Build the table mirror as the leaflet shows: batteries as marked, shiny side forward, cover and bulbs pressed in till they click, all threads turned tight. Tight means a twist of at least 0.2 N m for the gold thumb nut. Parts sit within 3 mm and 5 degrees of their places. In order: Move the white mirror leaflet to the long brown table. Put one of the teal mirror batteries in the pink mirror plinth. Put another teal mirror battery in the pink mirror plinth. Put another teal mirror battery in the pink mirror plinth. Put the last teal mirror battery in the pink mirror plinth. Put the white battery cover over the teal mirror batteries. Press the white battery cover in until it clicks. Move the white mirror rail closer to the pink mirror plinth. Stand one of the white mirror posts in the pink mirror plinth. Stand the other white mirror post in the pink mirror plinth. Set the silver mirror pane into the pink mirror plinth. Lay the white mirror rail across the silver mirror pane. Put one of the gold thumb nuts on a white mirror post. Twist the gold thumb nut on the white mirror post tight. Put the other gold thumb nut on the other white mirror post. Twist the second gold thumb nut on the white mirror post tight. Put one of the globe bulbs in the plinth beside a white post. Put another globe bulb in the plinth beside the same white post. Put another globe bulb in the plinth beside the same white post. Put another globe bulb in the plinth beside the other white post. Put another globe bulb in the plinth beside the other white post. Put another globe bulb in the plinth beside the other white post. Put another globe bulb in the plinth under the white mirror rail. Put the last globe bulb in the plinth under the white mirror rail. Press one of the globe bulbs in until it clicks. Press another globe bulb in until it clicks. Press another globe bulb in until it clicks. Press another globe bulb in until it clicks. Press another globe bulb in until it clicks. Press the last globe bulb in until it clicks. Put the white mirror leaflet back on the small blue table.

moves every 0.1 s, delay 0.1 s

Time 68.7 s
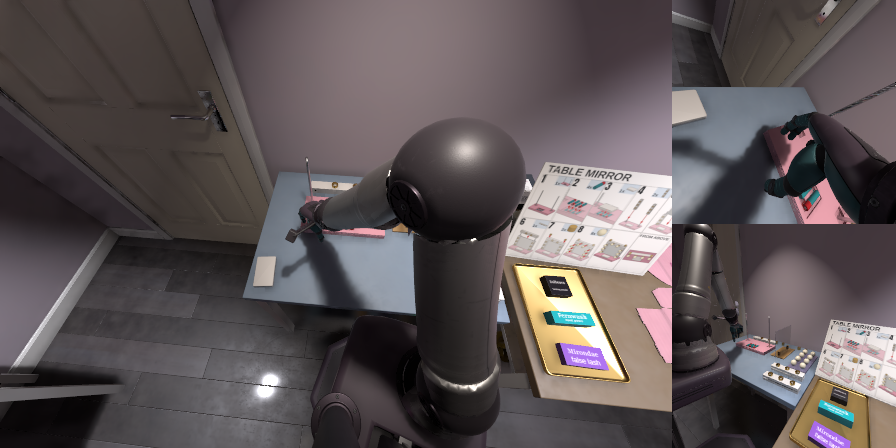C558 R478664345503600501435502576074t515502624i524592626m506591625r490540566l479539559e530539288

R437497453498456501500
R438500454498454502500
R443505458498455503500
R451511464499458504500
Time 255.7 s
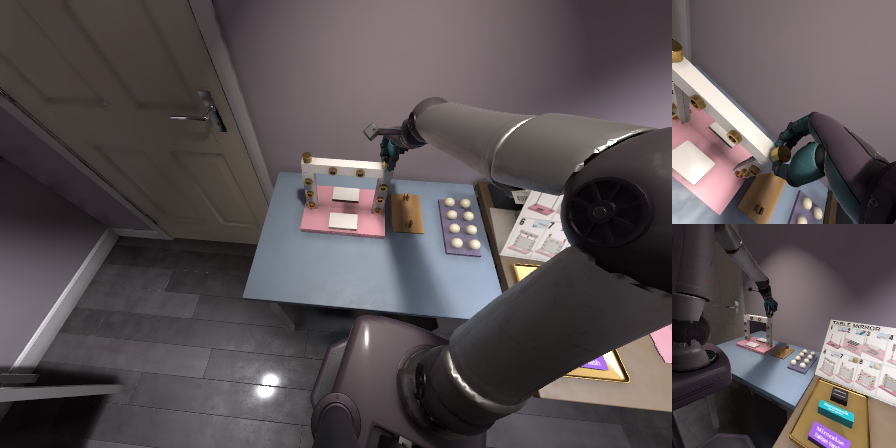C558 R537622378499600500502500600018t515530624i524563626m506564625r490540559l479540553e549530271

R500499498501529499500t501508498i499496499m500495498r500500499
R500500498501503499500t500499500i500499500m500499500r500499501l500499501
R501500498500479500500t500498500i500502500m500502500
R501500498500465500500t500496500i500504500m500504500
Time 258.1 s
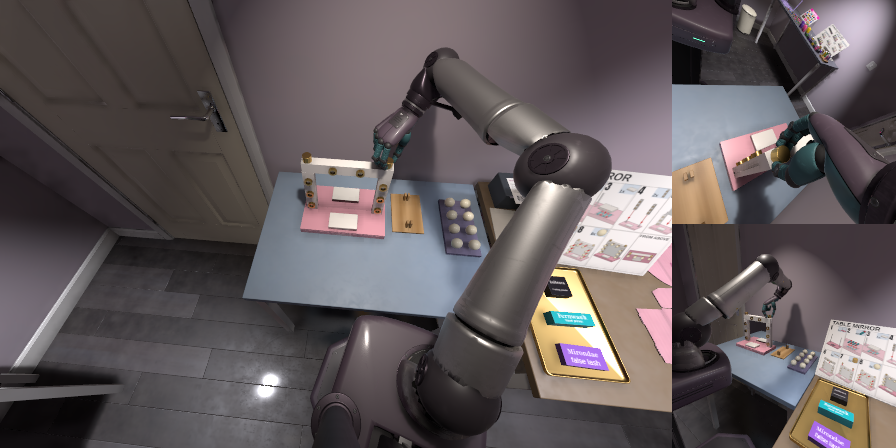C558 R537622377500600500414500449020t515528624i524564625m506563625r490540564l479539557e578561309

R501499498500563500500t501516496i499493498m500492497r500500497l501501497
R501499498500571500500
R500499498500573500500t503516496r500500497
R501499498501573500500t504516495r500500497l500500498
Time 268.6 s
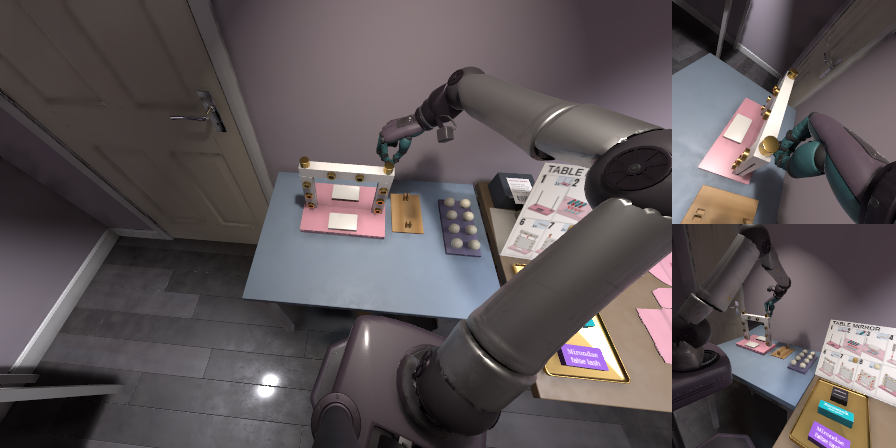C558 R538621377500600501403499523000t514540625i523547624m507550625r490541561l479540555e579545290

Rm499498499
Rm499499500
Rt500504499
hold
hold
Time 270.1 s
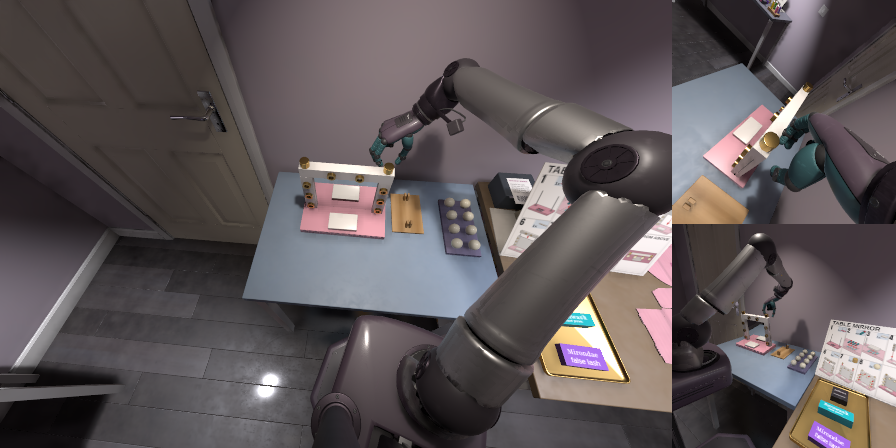C558 R537621377499600501402499478034t515522624i521572623m506571625r490540566l479539559e581556302

R500506495499464498500
Ri504506502
R501504496i504505502
Ri503504501
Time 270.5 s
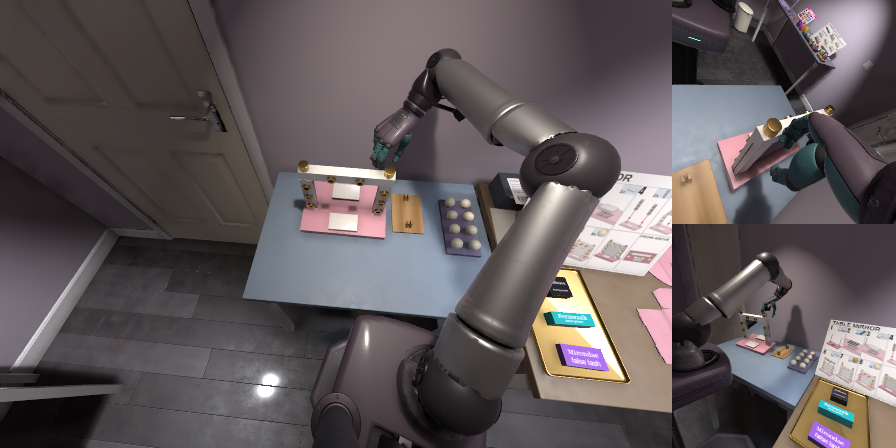C558 R537622377498600501417499444035t515522624i522575625m507571625r490540566l479539559e578562309

Ri503503501
R501502497499499499500i504502501
Ri504502501
Ri504502500
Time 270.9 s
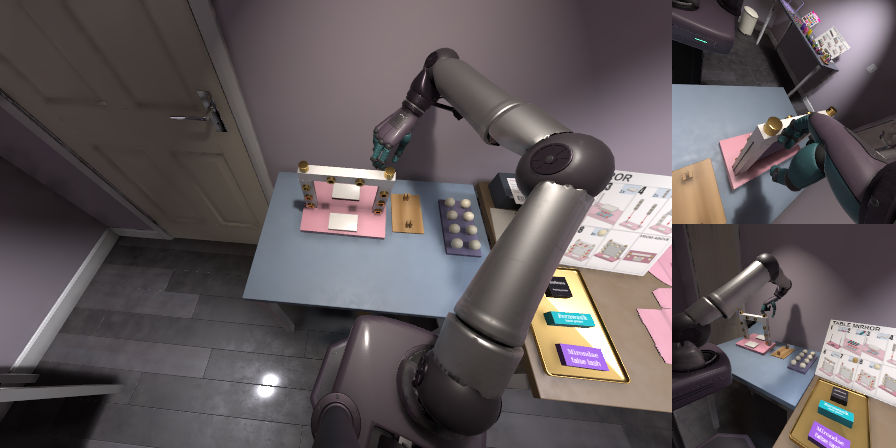C558 R537622377499600500418499443034t515522624i524573626m507571625r490540566l479539559e578562310

hold
R500501496t500504500i500494500m500495500
R500501495
R500501494t500504500i500495500
Rt500504500i501497500m500495500
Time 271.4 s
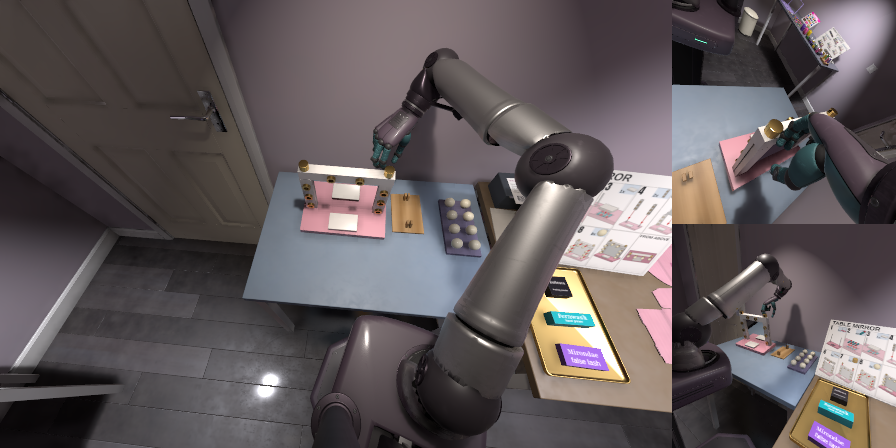C558 R537622376499600500418499443023t515526624i523562625m506567625r490540566l479539559e578562310

Rt500504500i501498501
Rt500504500i501499501m500495500
R502501497500501499500t500504500i501499501m500495500
R503501497500505499500t500504500i501498501m500495500
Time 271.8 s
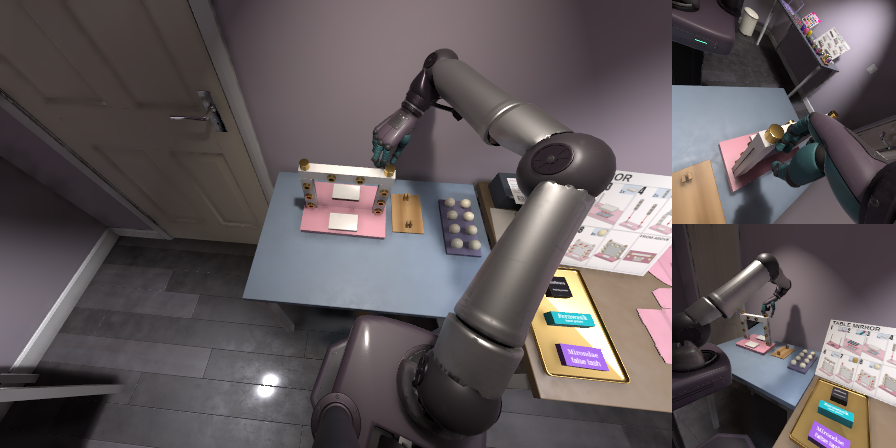C558 R537622376499600500418499443014t515530624i522556624m506562625r490540566l479539559e578562309

R503501496500510499500t500504500m500495500
R503501496500515499500t500505500i501498501m500495500
R503501496500519499500t500505500i501497500m500495500
R503501496499522499500t500505500m500495500
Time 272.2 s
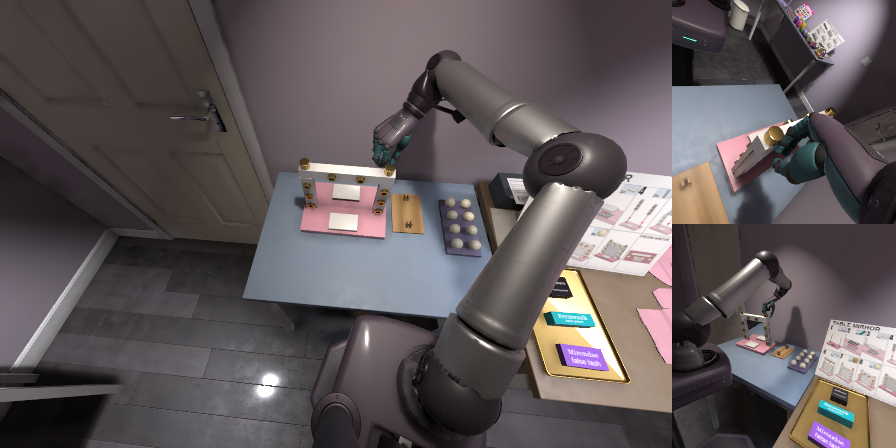C558 R537622376499600500413499451005t515534624i522553625m507556625r490540566l479539559e579560307

R502500497499524499500t499505500m500496500
R502500497499524500500t499505500i501500501m500497500
R501500497500524500500t500505500
R501500496500523500500t501508497i500498499m499496498r500500499
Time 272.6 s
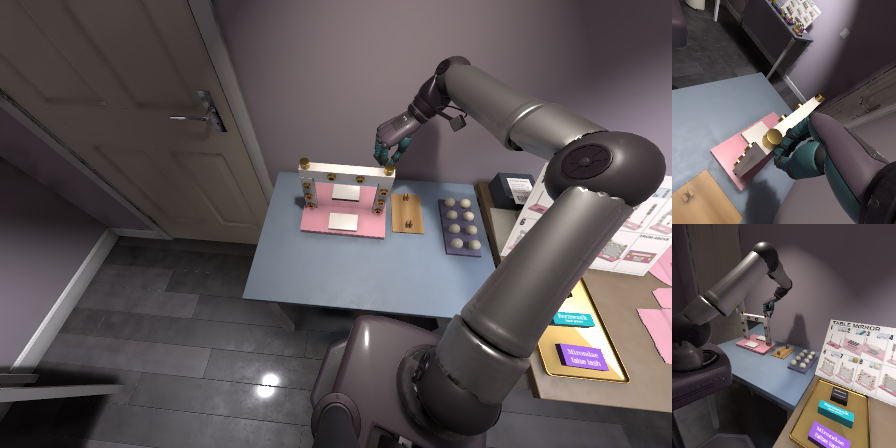C558 R537622376499600500402499478000t515539625i523549625m507551625r490540566l479539559e581554300

R500500496500522500500t501506498i500499500m500498499r500500497l500500498e496483481
R500499496499520499500m500498499
R499500497499518499500r500500497l500500497
R499500497499517500500r500501498
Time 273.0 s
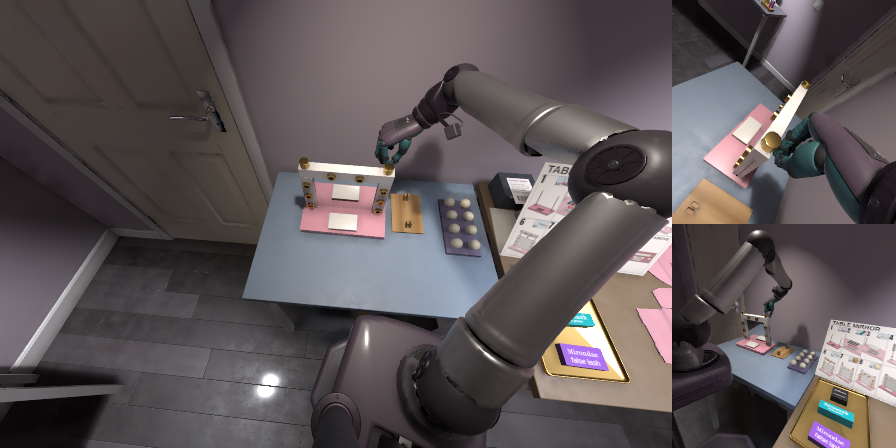C558 R537622376499600500400499503000t514540625i523548625m506550625r490540563l479539558e580549294

R499500497500516500500l500501498
R499499496500514500500
R499499496500511500500
Rl501500500
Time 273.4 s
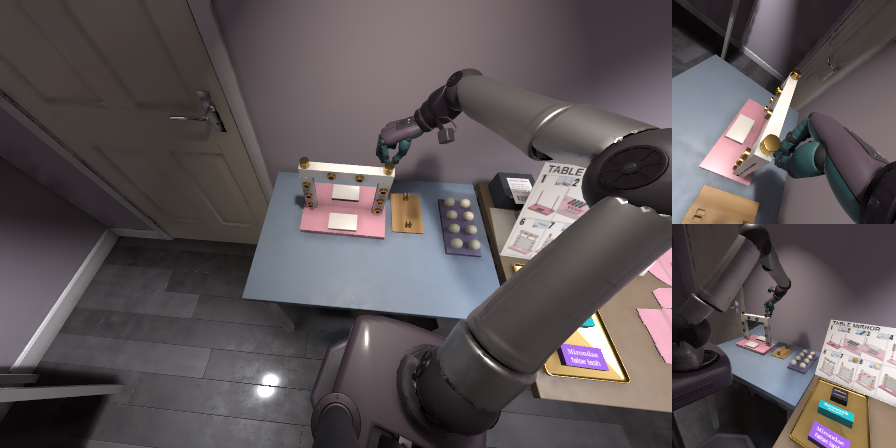C558 R537622376499600501402499520000t514539625i522547625m506550625r490541562l478540555e579545290

Rt501505498i501502500
hold
hold
Rt501506498
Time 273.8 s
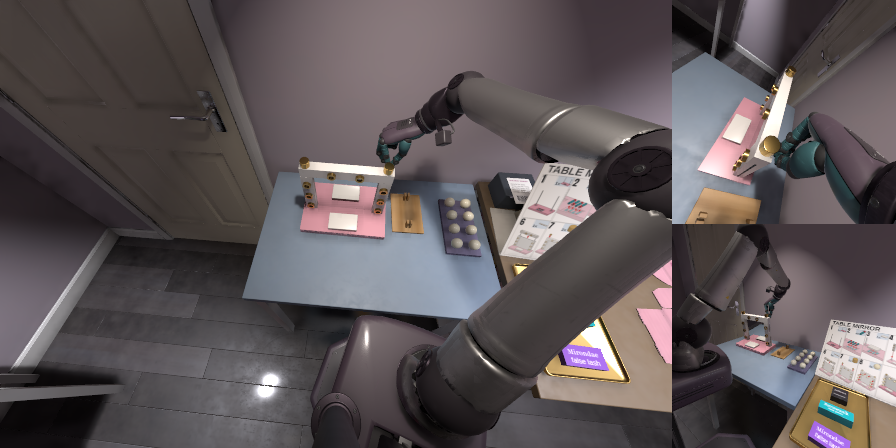C558 R537622376499600501403499524000t514539625i522547624m506550625r490541562l479540556e579545289

Rt501504499i502506502m500501500
R498499496t500495500i503513502m500509501r500500502l500500502
Rt500486500i502522502m500515501r500499503l500499503
Rt500483500i502519501m500520501r500499503l500499504
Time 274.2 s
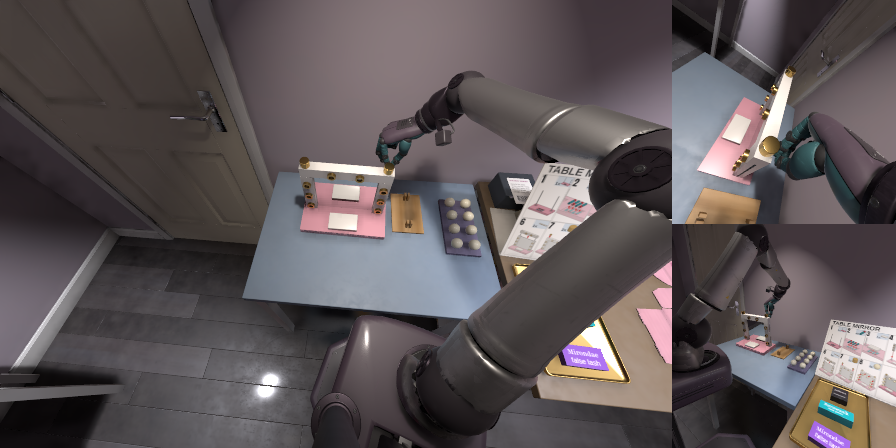C558 R537622376499600501403499524005t514534624i523552625m507557625r490541563l479540557e579545289

R498500497499491499500i502519501m500514500r500500502
R498500497499476499500i501519500r500500502
R498501497499461499500t501498500i501518500
R498502497499452500500t501500500i501517500
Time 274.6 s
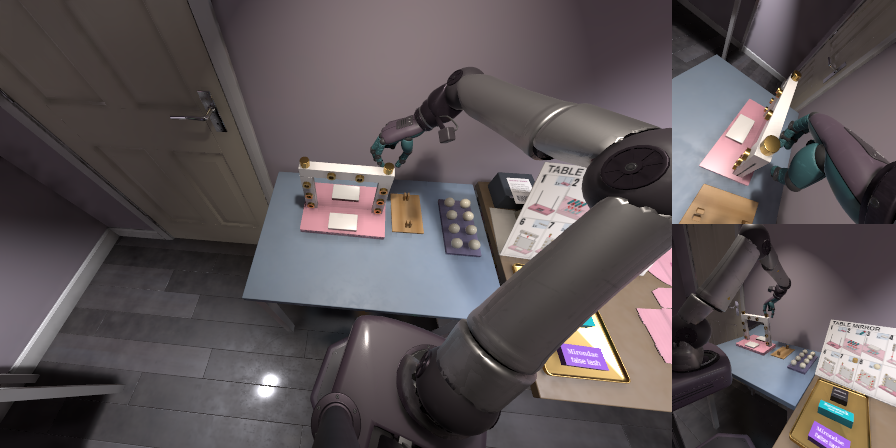C558 R537621377500600501400500504033t514522624i522568624m507571626r490540566l479539560e580549294

R499503496499449500500
R499504496499448499500i502512501
R499504496499457499500i502510502
R500505496499472498500i504507502
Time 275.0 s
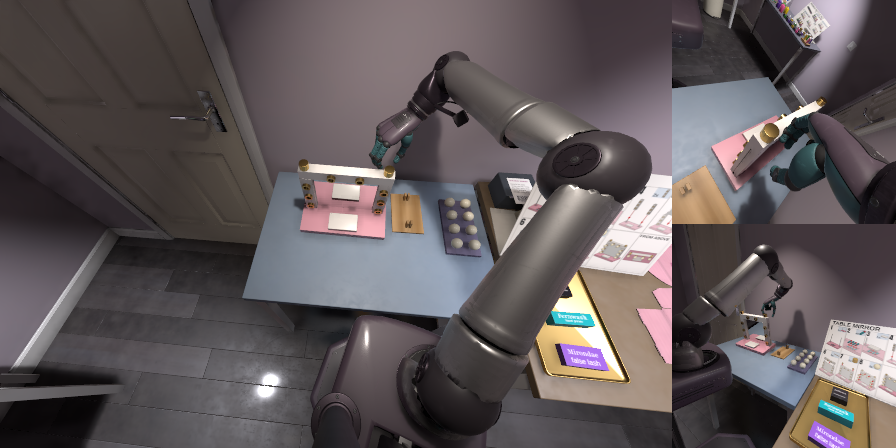C558 R537621376498600501413499451037t515522624i521576624m507571626r490540566l479539560e579560307

Ri504504502
Ri504502502
Ri503501501
Ri503501501
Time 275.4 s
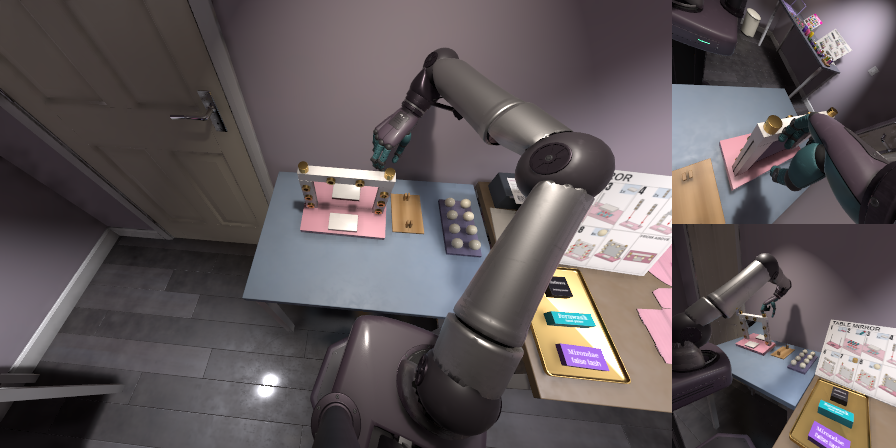C558 R537622376499600500419499442036t515522624i523575626m507571626r490540566l479539560e577562310

Ri503501501
R501501497
Ri503502500
Ri503502500
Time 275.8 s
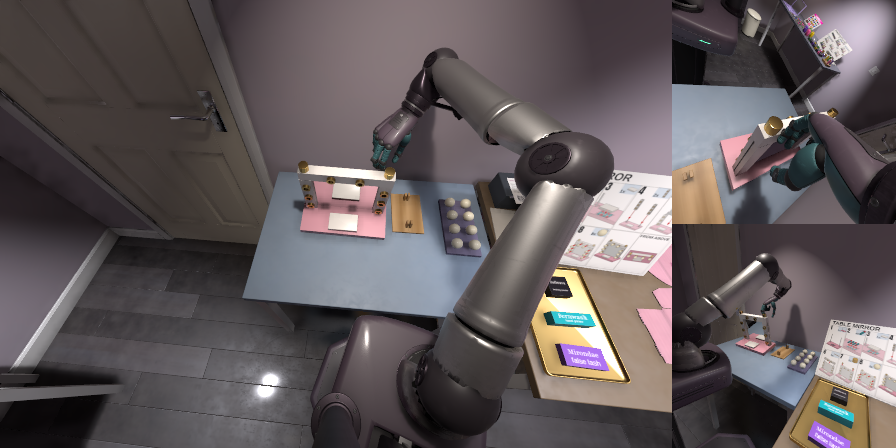C558 R537622376499600500419499441034t515522624i524572626m507571626r490540566l479539560e577562310

hold
hold
R500502496t500505500i500495500m500495500
Ri500494500
Rt500505500i500494500m500494500
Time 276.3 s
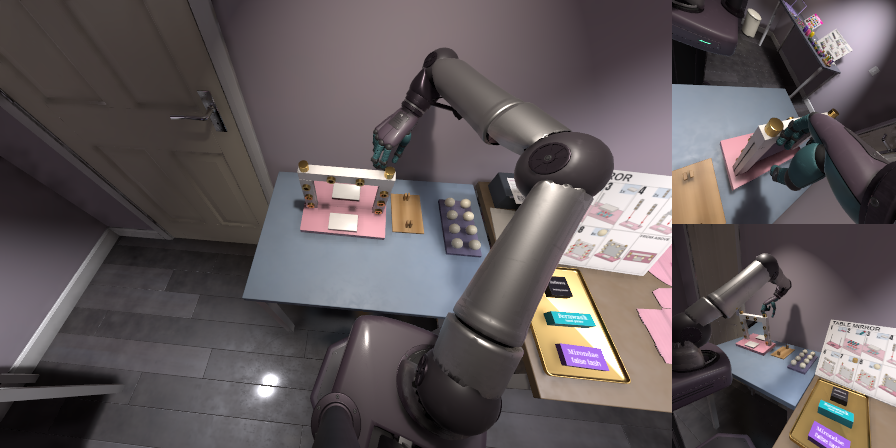C558 R537622376499600500419499441024t515525624i523562625m507568626r490540566l479539560e577562310

R501502496t500505500i501497501m500494500
Rt500505500i501498501m500494500
Rt500505500i501498501m500494500
R502501496499503499500t500505500i501497501m500494500
